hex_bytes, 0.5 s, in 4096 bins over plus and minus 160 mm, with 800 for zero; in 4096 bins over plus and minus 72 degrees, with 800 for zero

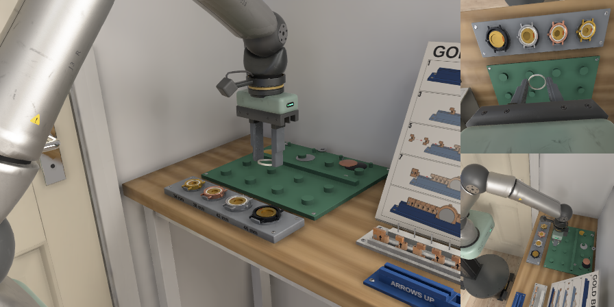R 39 338 862, -4 100 -3, -67 0 74, 38. Camera 404, -3 35 94, 100 9 0

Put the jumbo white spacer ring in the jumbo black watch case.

BAF4C88E77FF74E7F9AD0
